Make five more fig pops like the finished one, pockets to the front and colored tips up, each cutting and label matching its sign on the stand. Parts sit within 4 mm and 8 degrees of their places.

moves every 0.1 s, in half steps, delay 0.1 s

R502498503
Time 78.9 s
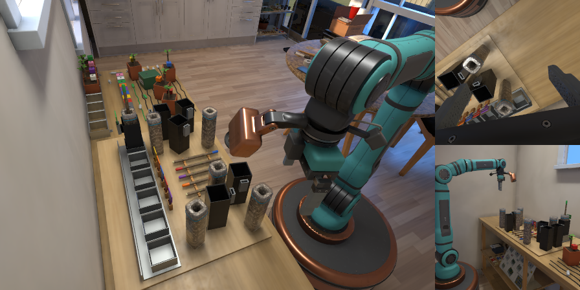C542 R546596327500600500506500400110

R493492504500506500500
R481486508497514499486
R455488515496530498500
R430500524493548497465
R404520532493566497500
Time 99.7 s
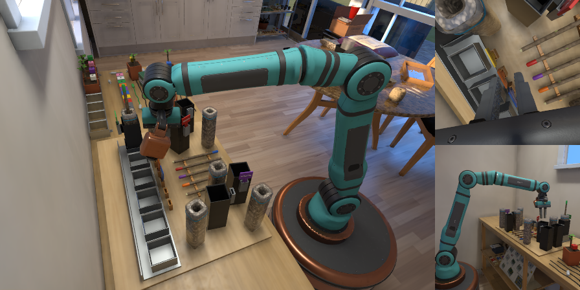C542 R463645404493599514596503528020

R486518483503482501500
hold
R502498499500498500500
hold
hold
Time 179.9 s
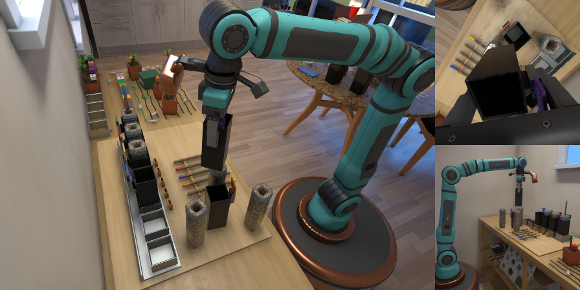C542 R501597362500600500464500407078

R387542444500572500500
R391552449500570500500
R395562452500566500500
R404574455500560500500
R414584460500554500500
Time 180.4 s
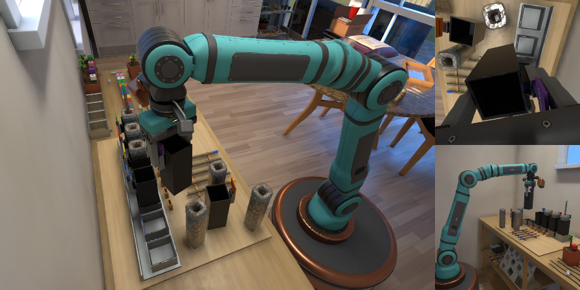C542 R477609350501600500421501439078

R437592472498542501500
R456592481499528503500
R480580491499514503500
R493564497501506502500
R501538502500502500500
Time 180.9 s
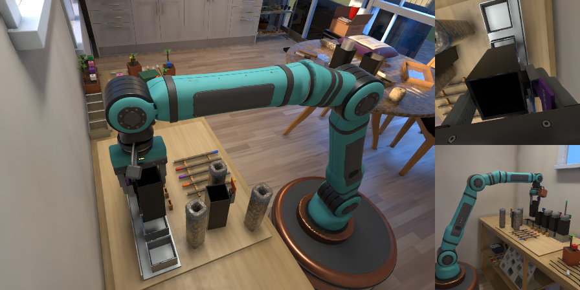C542 R465629344500600500408500461078

R502516503
R501500502
hold
hold
R501510502
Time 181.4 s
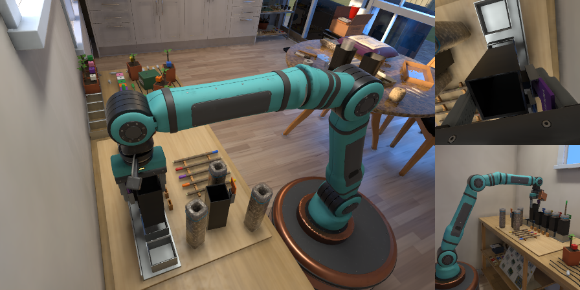C542 R465632344500600500408500461078

R501526502
R502540503
R504542502
R504542502
R502542503
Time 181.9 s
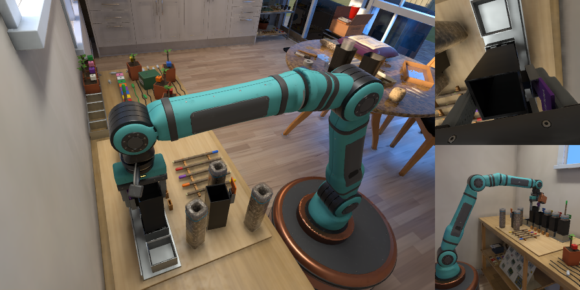C542 R465641344500600500408500461078

R501542502
R502538503
R501524502
R502510503500500500510
hold
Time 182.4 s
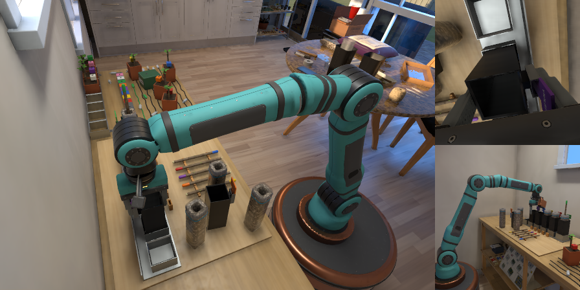C542 R464648344500600500408500461081

hold
hold
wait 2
R501474502
R501448502
R501412502
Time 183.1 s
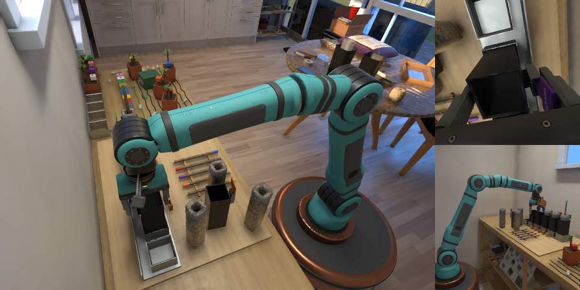C542 R465645344500600500408500461088

R503392501
R504392502
R511408502
R533438510500502500500
R562462515500504500500
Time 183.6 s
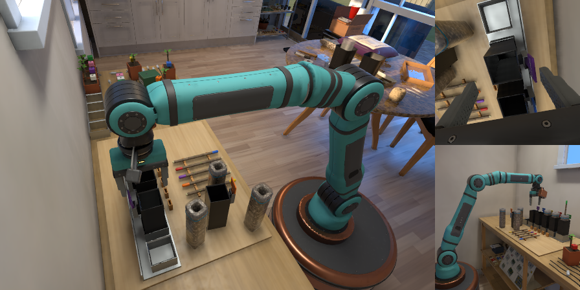C542 R466625344500600500408500461088

R595484522500508500500
R617494526500510500500
R629504530500510500500
R632508531500510500504
R632512531500510500500
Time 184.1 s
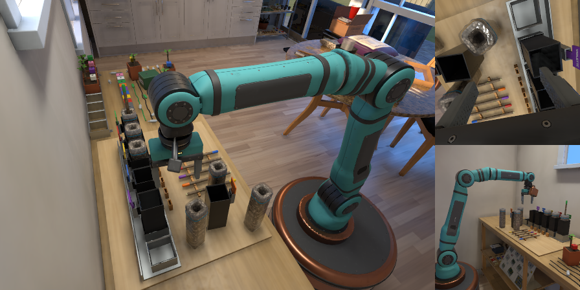C542 R490624350500600500405500468092

R627514530500510500500
R610514526500508500500
R587514520500506500500
R555522512
R529528508501502497500
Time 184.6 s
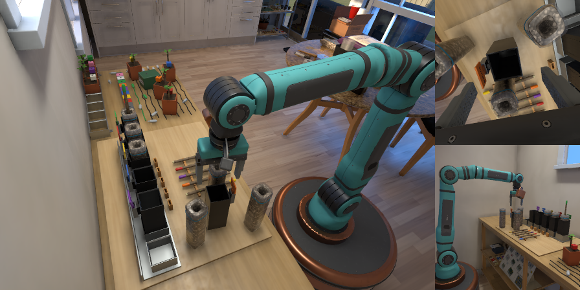C542 R513628355499600500404499473092

R509524503
hold
hold
hold
R503520501
R503546501
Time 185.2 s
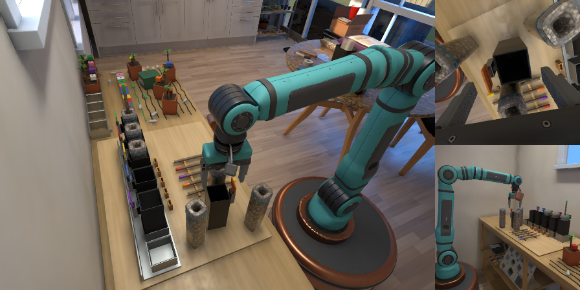C542 R514631355500600500403501474092

R503572501
R501580502
R501572502
R502558503
R504532502
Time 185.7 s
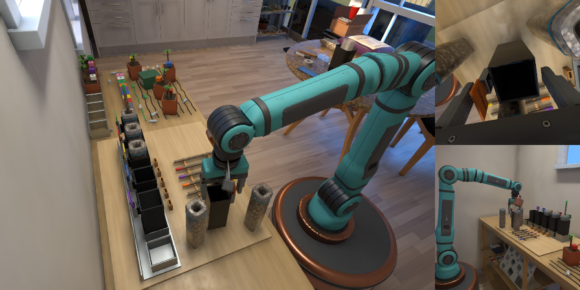C542 R514647355501600500403501474092

R501514502499500503500
hold
hold
hold
R503496501500500500483
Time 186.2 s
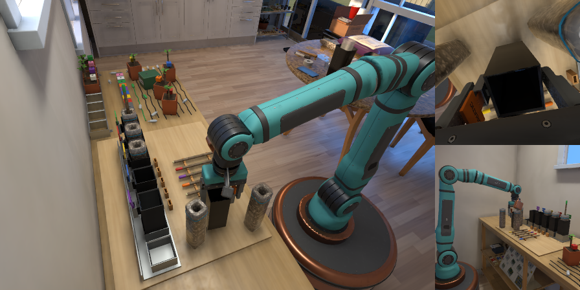C542 R514650355500600500403500474092

hold
hold
R501498502
hold
hold
R501474502
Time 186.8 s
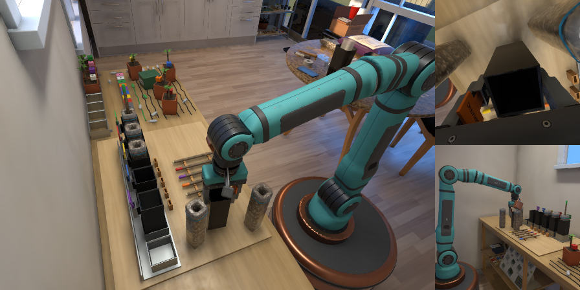C542 R514650355500600500403500474077

R501446502
R501408502
R503382501
R503364501
R503358501
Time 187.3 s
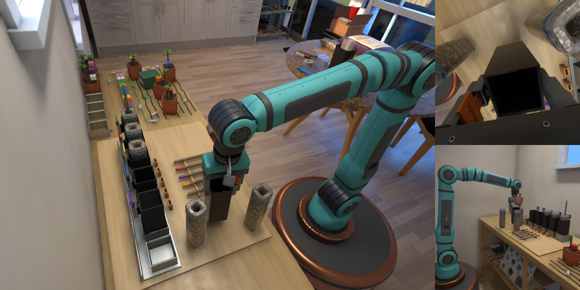C542 R514634355500600500403500474078

R501358502
R501362502
R501376502
R500396500498496501500
R491426494498480504500
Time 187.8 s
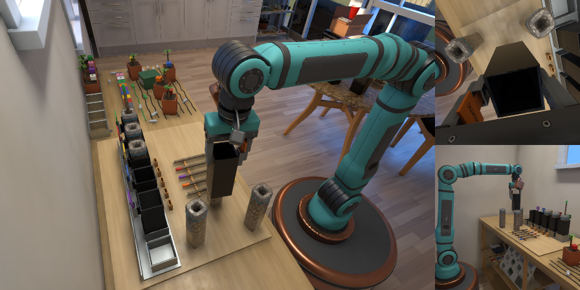C542 R514605355500600500403500474078

R480450487497458509500
R468466476497432514500
R459470470498412518500
R454472466500400522500
R451476465503396522500
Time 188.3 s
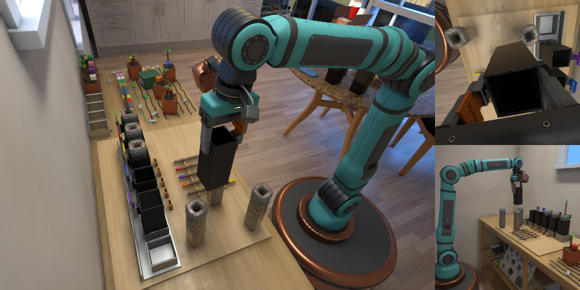C542 R508595351492600496424492435078

R453480464505394523500
R453484464510394522500
R453488464513394520500
R454490466515394519500
R454496466516394513500
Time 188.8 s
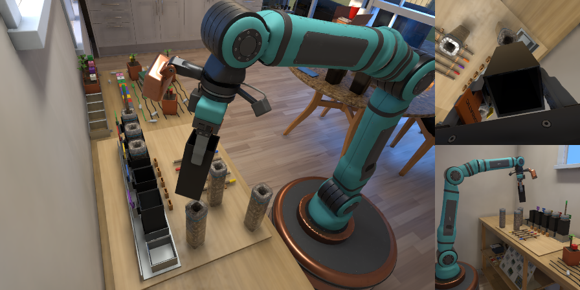C542 R497591342481598492497491400078

R454500466519394511500
R457504466522394507500
R457508466522394505500
R459514467522394500500
R458520468519396497500
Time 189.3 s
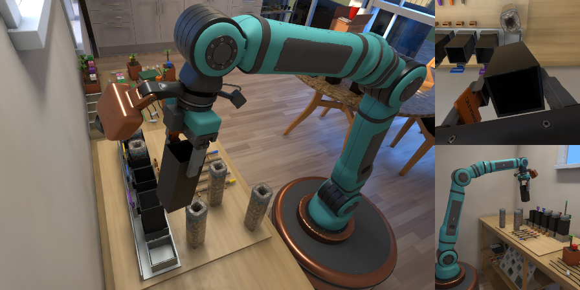C542 R486592334482598492571507430078

R460528468520396494500
R460538468518396491500
R463552469517398489500
R465568472515404486500
R472584480511422488500
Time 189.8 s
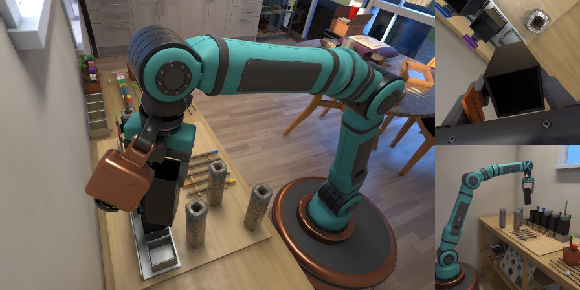C542 R477601326493600496600507504078

R481596486507442488500
R490606492503466493500
R496612498
R500600500
R502576503500500500500
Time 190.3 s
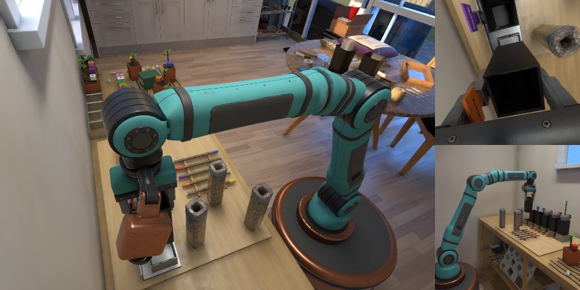C542 R473624323500600500592500538078

R502540503
hold
R501500502
hold
hold
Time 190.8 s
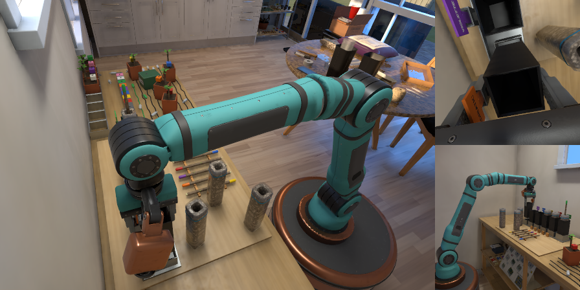C542 R473632323500600500592500538078

R501510502
R501524502500498500500
R501540502
R501544502
R504544502
R502542503
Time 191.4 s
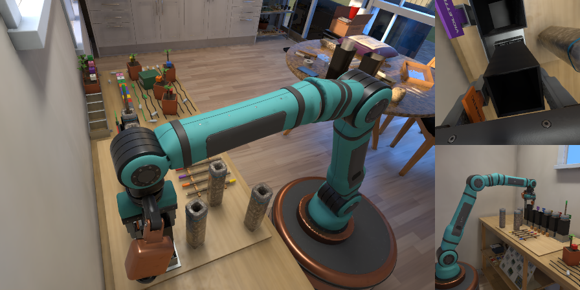C542 R473640323500600500592500539078

R502542503
R501536502
R502524503
R501508502498500501510
hold
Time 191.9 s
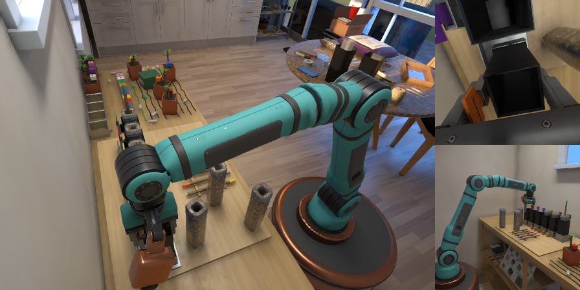C542 R473648323500600500592500539078

R501498502500500500500
hold
hold
hold
R504474502
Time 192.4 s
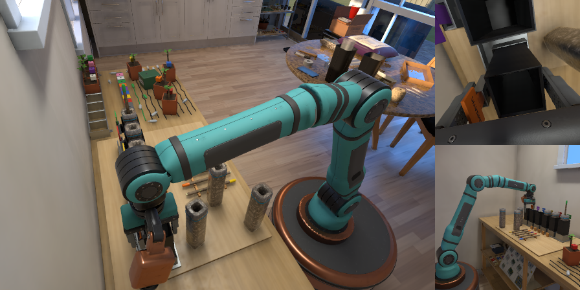C542 R473648324500600500592500539088

R504448502
R504410502
R501390502
R504392502500502500500
R509412506498504501500
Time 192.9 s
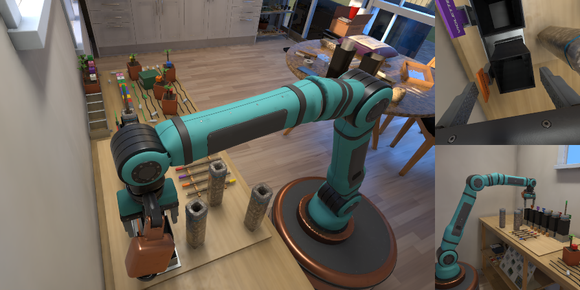C542 R473631324500600500592500539088

R528440513496514501500
R550462522491524504491
R582478535486540504500
R605484544482550505484
R619488551479558504500
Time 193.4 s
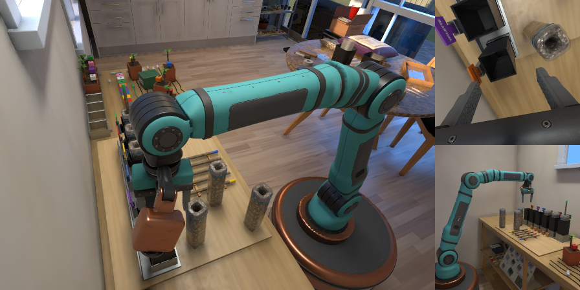C542 R486623329497600493598504518070

R623494554480560506500
R623498554478562507500
R624498555478562507493
R623498556477562505500
R623500556479560504500
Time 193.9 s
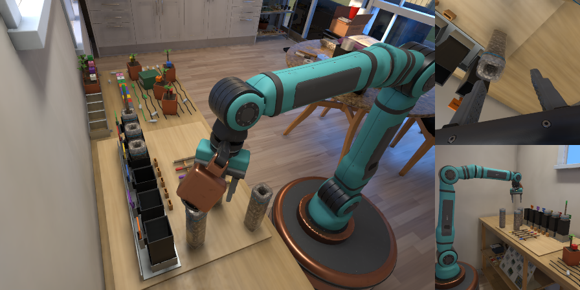C542 R512622341486597480595508470063

R623502556479560504500
R621504555480560506500
R616502553480558506500
R606504550483554506500
R587502541486542504500
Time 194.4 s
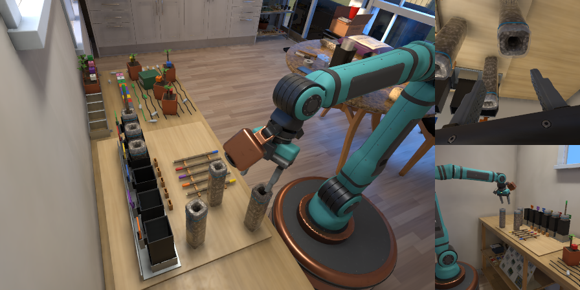C542 R538623353472592474572503430063

R563502531489532502500
R534500516494516502500
hold
hold
hold
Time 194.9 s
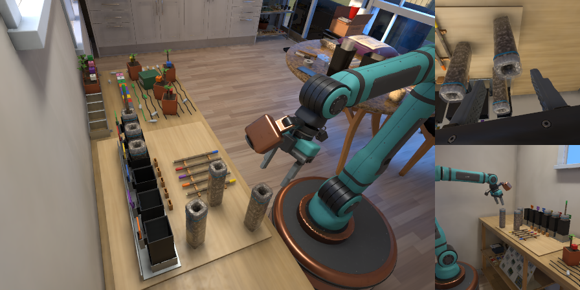C542 R546624357466591474561500421063

R503498501500500500500
R502500499
R497518495
R487540487
R478564481
R474572479
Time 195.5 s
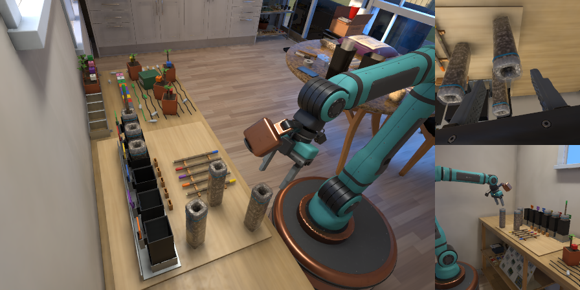C542 R545627356467591474561500421063

R476568482
R481552486
R490530492
R498512497
hold
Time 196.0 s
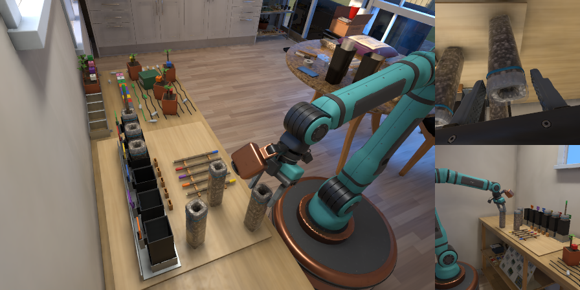C542 R540641352467591474561500421063

hold
R500498500500500500476
hold
hold
hold
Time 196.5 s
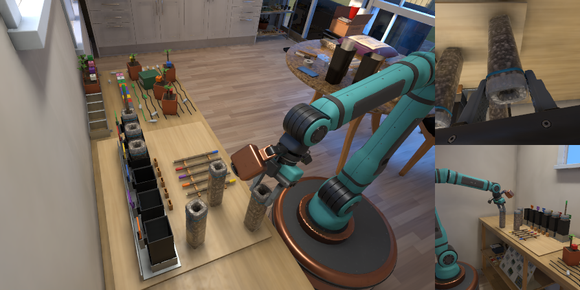C542 R540641352467591474561500421044

hold
hold
R503474501
R503446501
R503406501
R503380501
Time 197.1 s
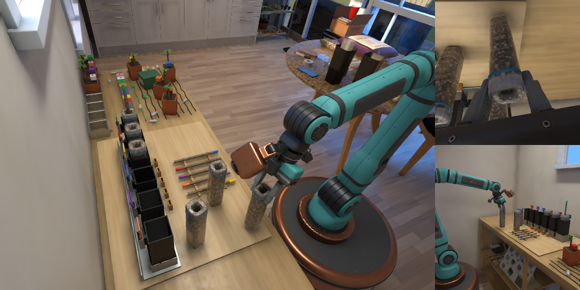C542 R540636352467591474561500421042

R498362501
R494358502
R474364505500502500500
R452374510500506500500
R422394515500508500500
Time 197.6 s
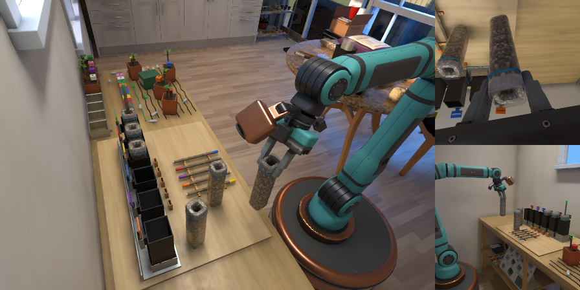C542 R538607352467591474561500421042

R398416519500510500500
R380440521501510502500
R369456523499512503500
R366474525499512503500
R364484526498514501500
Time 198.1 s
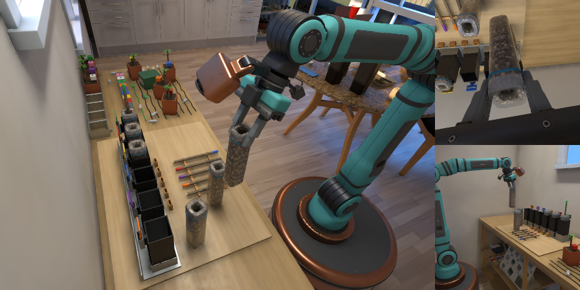C542 R513591356465591477554500416042

R363496525500514500500
R363502525500514500500
R364510526501512502500
R366512525501512502500
R369518526501512502500
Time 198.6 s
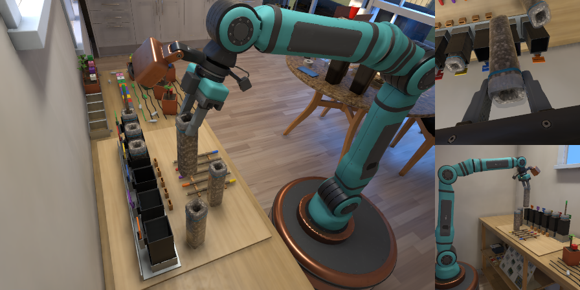C542 R485591361463591480546499411042

R374520522501512502500
R397520522499510503500
R424514516499508503500
R459504510
R484498505500502500500
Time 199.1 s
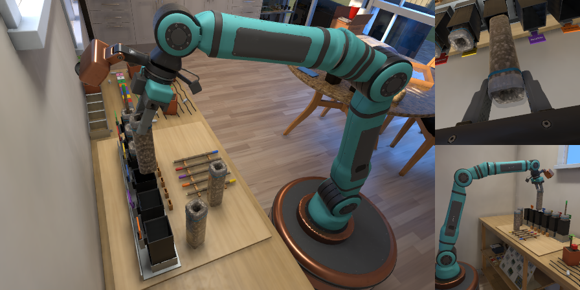C542 R459596365461591483539500408042

hold
hold
hold
R501512502
R501526502
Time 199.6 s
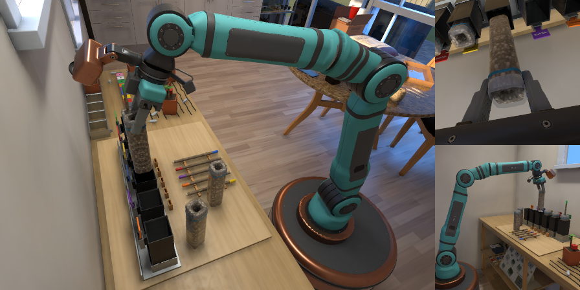C542 R457597366461591484538500408042

R501538502
R503540501
R503550501
R503564501
R503580501
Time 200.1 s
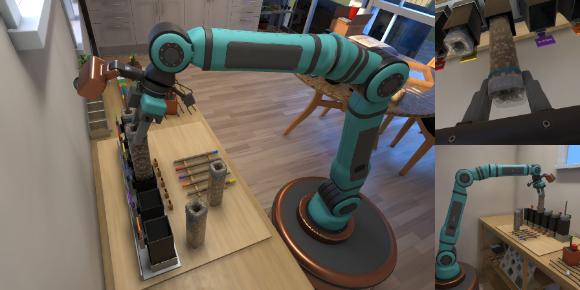C542 R457608365461591484538500408042

R504590502
R504594502
R502594503
R501584502
R501574502
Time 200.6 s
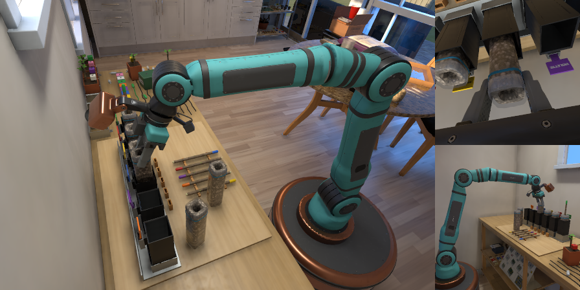C542 R456629366461591484538500408042

R503554501
R504538502
R503520501
R503508501500500500511
hold
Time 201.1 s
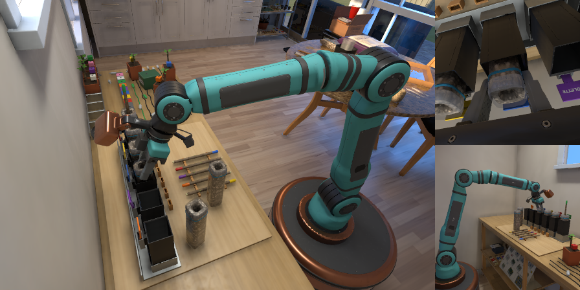C542 R457637366461591484538500408050

R501498502
hold
hold
hold
hold
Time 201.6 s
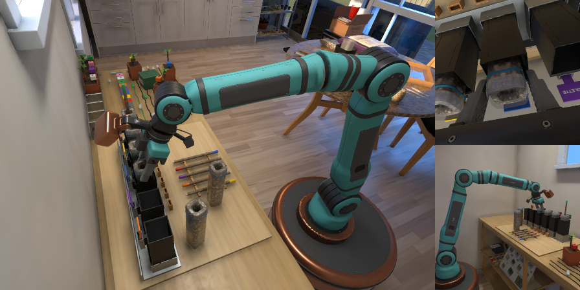C542 R457638366461591484538500408053

R503476501
R503452501
R503420501
R503406501
R509414503
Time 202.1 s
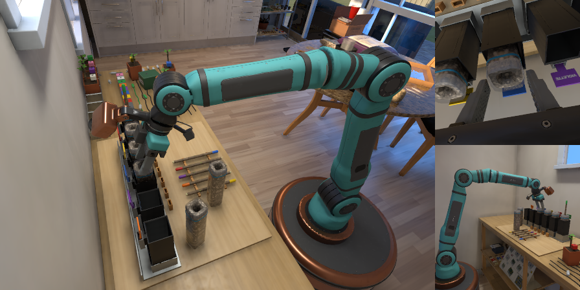C542 R457627366461591484538500408053

R522434505
R549460509
R575476513501498502500
R605490518501496502500
R620500520500496500500
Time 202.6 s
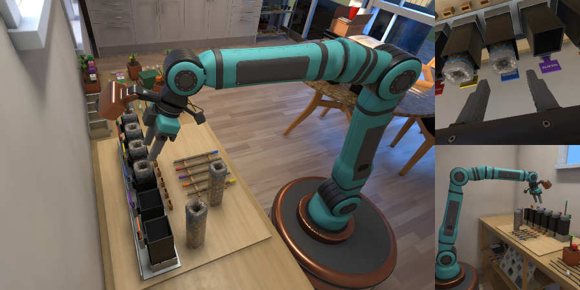C542 R466618367461591484539500408053

R628506521500496500500
R630512520499496498510
R630514520
R628516521499496498500
R626516521500496500500
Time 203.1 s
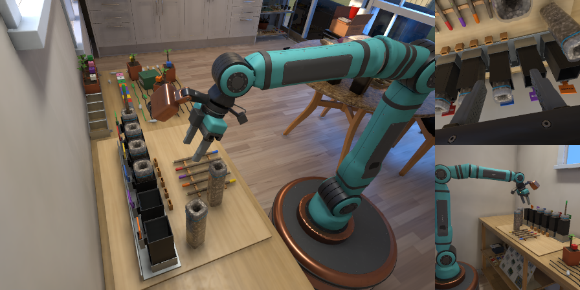C542 R496621372461591482542500409063

R620516520
R598514515500498500500
R574510511
R540506507
R518502502
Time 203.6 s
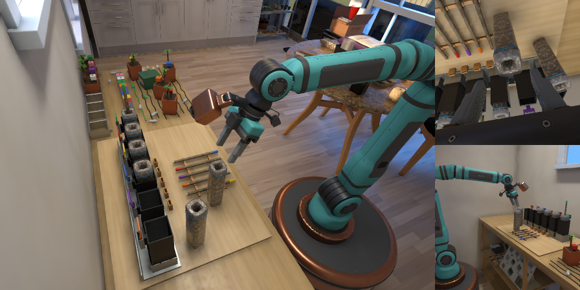C542 R515624376461590482543500410063

hold
hold
hold
R493518497
R485540491
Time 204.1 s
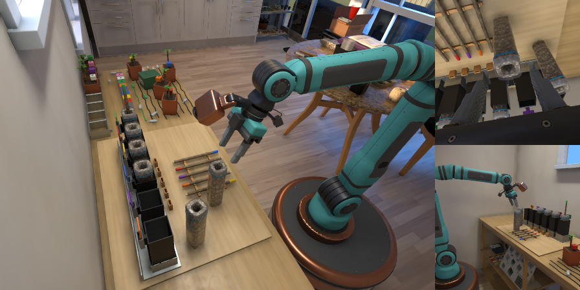C542 R516624376462590482543500410063

R474566486
R471572485
R474566489
R479554490
R488530493
